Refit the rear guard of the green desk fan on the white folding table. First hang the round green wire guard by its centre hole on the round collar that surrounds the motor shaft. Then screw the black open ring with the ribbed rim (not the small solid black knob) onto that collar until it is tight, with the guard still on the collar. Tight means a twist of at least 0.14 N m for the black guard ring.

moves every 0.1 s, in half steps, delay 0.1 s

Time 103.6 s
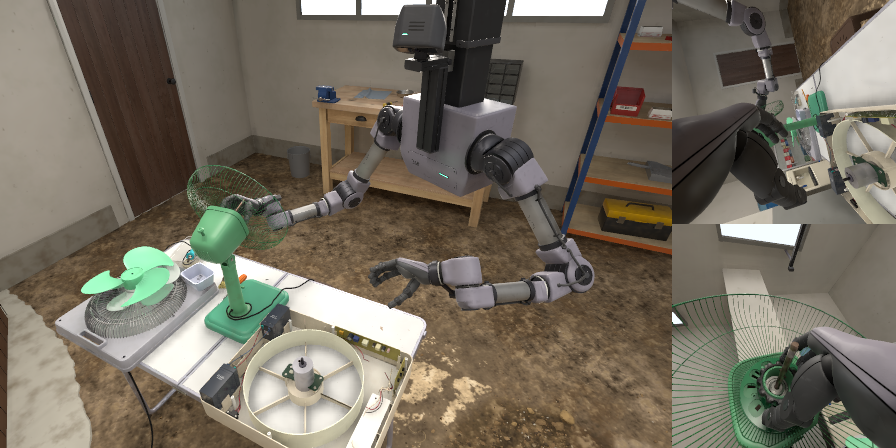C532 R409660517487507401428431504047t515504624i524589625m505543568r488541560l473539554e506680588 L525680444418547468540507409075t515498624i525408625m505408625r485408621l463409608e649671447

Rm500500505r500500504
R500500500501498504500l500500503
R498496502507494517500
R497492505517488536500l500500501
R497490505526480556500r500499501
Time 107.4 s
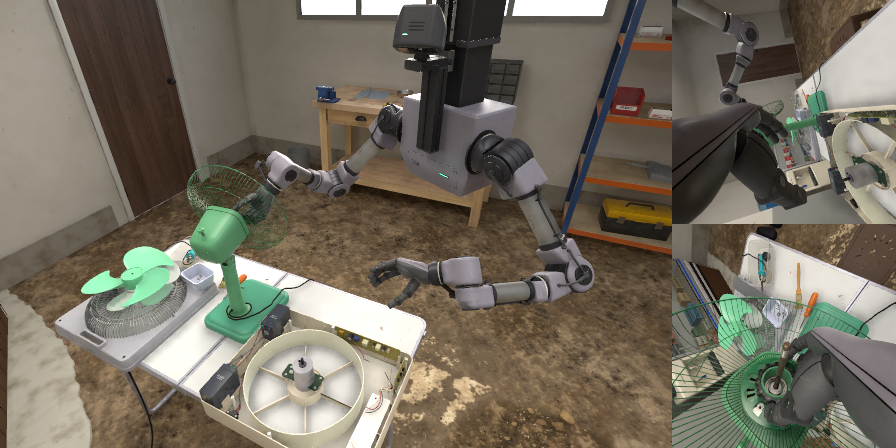C532 R412659516429512430482592535036t515512624i524582626m505543573r489540565l473537558e494671593 L525680444418547468540507409075t515498624i525408625m505408625r485408621l463409608e649671447

Rt500506500i499492500m500500499r500501499l500500499
Rt501513499i499485499m500500497r500500497l500500497
Rt501517498i499482498
Rm500500497r500500497
Rt501517498i498482498m500500497r500500497l500500498
R500500500m500500497r500500497l500500498
Rm500500497r500500497l500500498
Rm500500497r500500497l500500498
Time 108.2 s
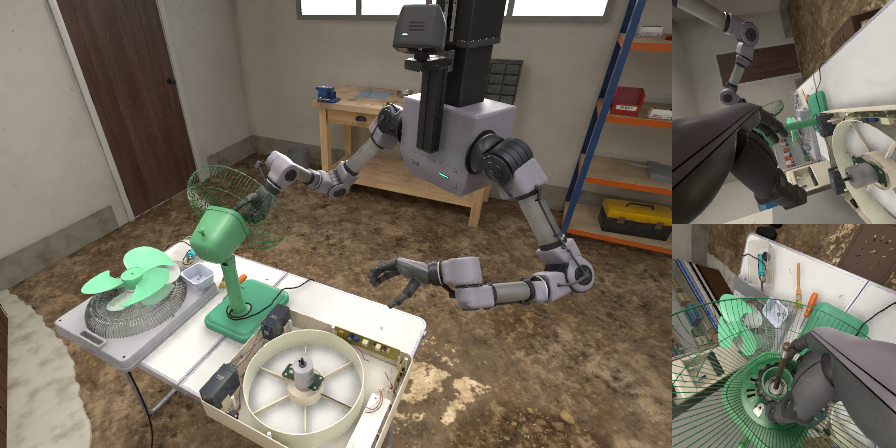C532 R412659516429512430482592534035t514513624i524582626m505543568r489540560l473537555e494671593 L525680444418547468540507409075t515498624i525408625m505408625r485408621l463409608e649671448

R500500500499500496500
R500498498493506483500t503517498m500500497r500501497l500501498
R499496496483512464500
R499494496471520442500
R499492496464524427500m500501498r500501499l500501499
R497490496461528418500
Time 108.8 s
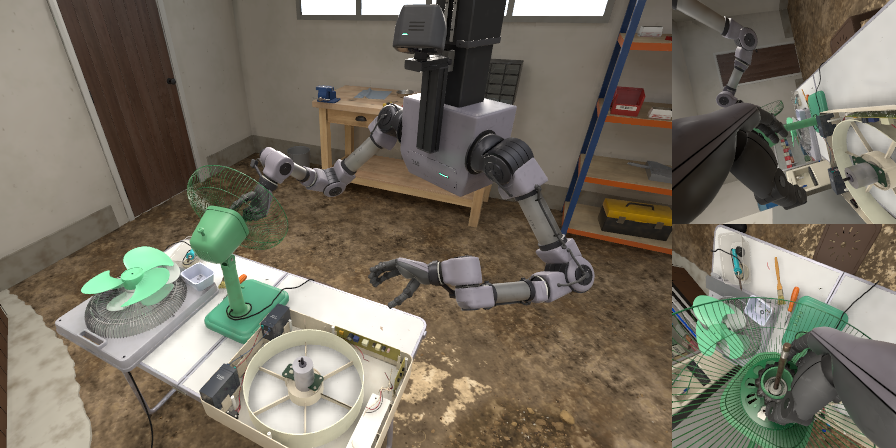C532 R412659516428521434507597524035t514512624i524581626m505543564r488541557l473538552e488667590 L525680444418547468540507409075t515498624i525408625m505408625r485408621l463409608e649671448

R497490496460528416500
R495490497460528414500
R493492497461528418500m500501500r500501500l500501499
R494494499460530416500
R492494499461528418500
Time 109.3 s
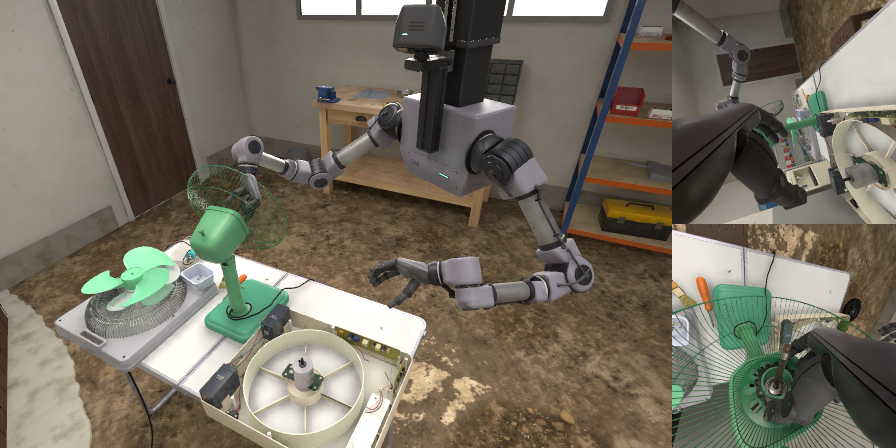C532 R411658516440551439573566483036t514512625i524581626m505544563r488542556l472539551e477655585 L525680444418547468540507409075t515498624i525408625m505408625r485408621l463409608e649671448

R492496501459530418500
R492498501459530420500
R490498502459530418500
R490500502461530418500
R491502504461530418500
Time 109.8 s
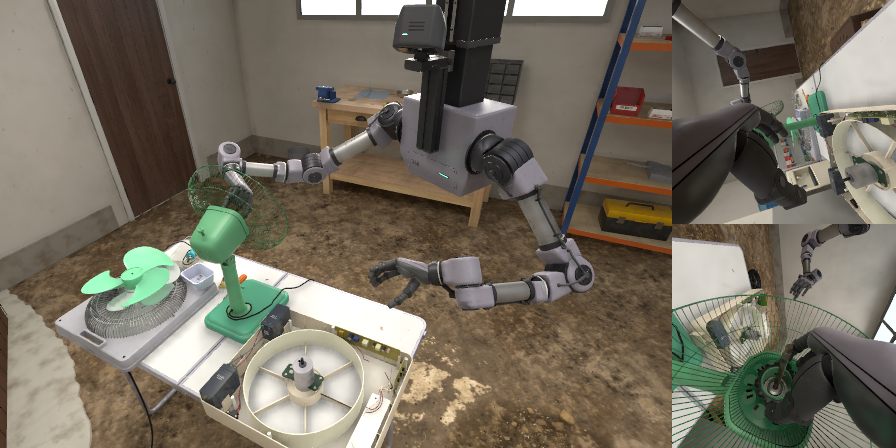C532 R410657516468564430586489451036t514512625i524581626m505545563r488543556l472540551e473649582 L525680444418547468540507409075t515498624i525408625m505408625r485408621l463409608e649671448

R492504503461530420500
R492506503461532418500
R494506503461532418500
R494508503461530418500
R496508503461530418500
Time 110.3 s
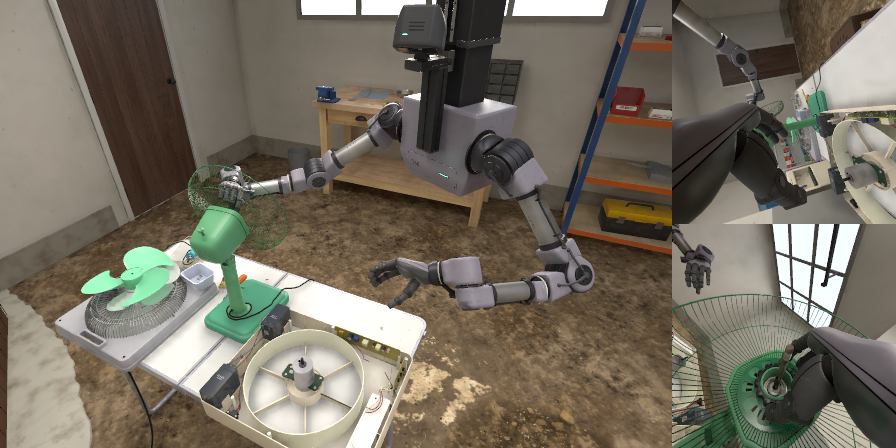C532 R409658517494548413529417452037t514511625i523580626m505545563r488543556l472540551e479658582 L525680444418547468540507409075t515498624i525408625m505408625r485408621l463409608e649671447

R498510502461530418500
R500510502460532416500
R502510502461530418500
R504508501463530421500
R504508499468526435500
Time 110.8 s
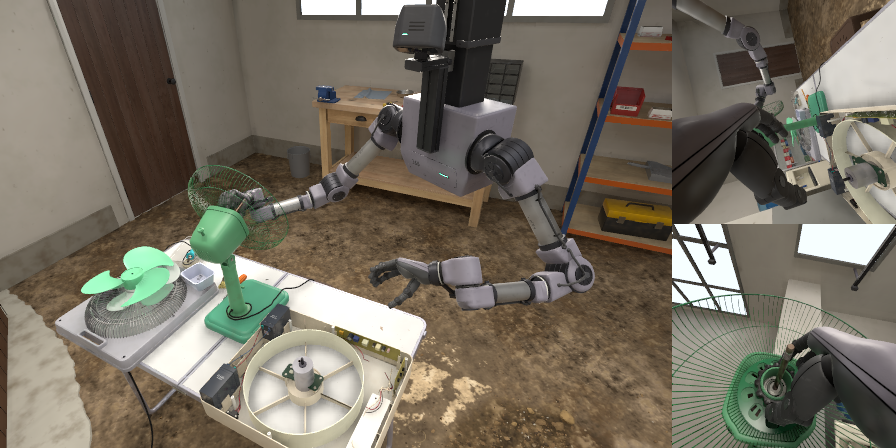C532 R409659517496521402459410482037t514511625i523580626m505545563r488543556l472540551e494673586 L526680444418548468540507409075t515498624i525408625m505408625r485408621l463409608e649671447

R504504499477518451500
R502502500487510474500
hold
Rt504519498
R500498498500500500500
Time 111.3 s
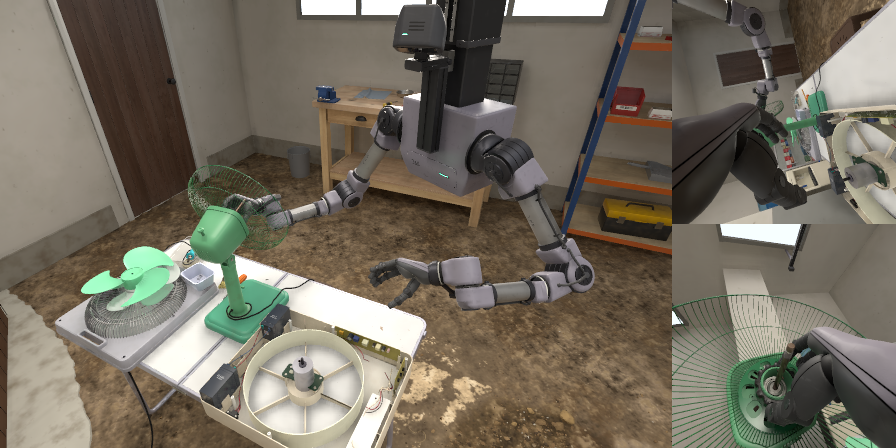C532 R409660517488507401428431504036t514511624i523580626m505545563r488543556l472540551e506680588 L525680444418547468540507409075t515498624i525408625m505408625r485408621l463409608e649671447

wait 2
Rt503514499i499488498
Rt501505500i500496500
Rt500499500i500501500
hold
Ri500501500
R500500500t501500500i500501500
Rt500498500i500503500
Rt501494500i501507500m500499503r500499503l500499502
Rt501492500i501507500m500498507r500498506l501498505
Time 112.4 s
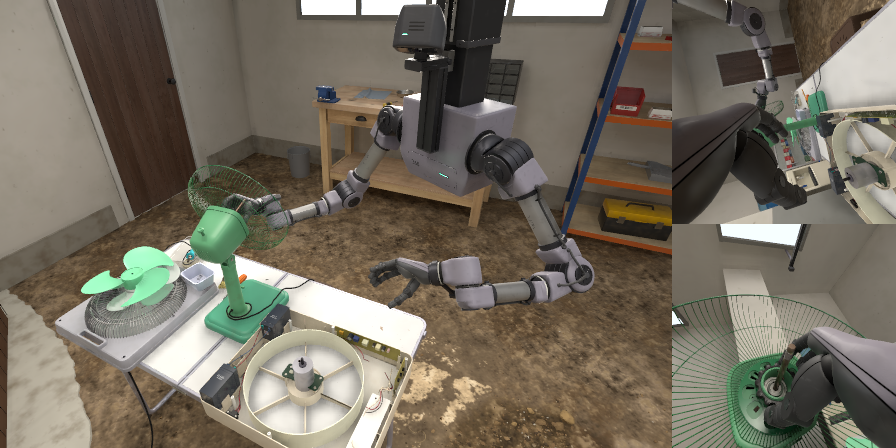C532 R409660517488507401428431504042t514507624i524583626m505545563r488543556l472540551e506680588 L525680444418547468540507409075t515498624i525408625m505408625r485408621l463409608e649671447

Rt501496500m500498507r500497507l501497506
R500500500501500504500m500499507r500499506l500499505
R498498500507494517500t500502500m500500505r500500504l500500504
R496496501516488534500t500501500
R494494501526482556500
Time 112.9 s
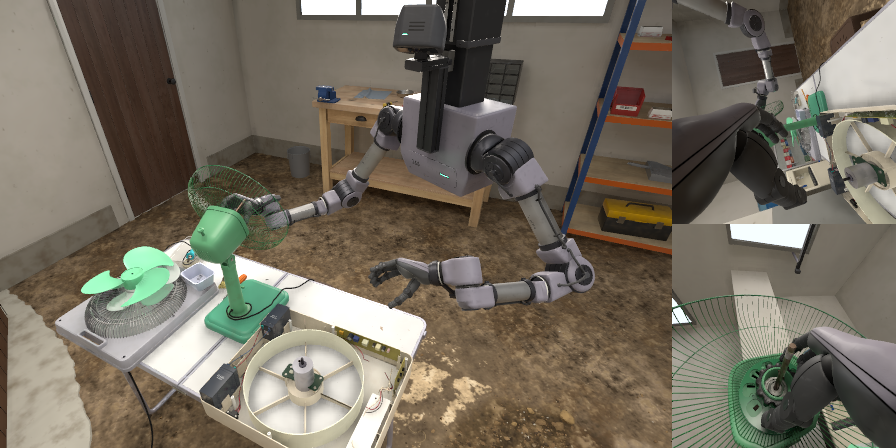C532 R409659517490509401434425500048t515503624i524589626m505543573r489540565l473538558e505679588 L526680444418547468540507409075t515498624i525408625m505408625r485408621l463409608e649671448

R496492501536474575500r500500501l500500501
R498490498539470582500m500500501
R498488498542470584500
R500490498542470584500
R502492498541470582500
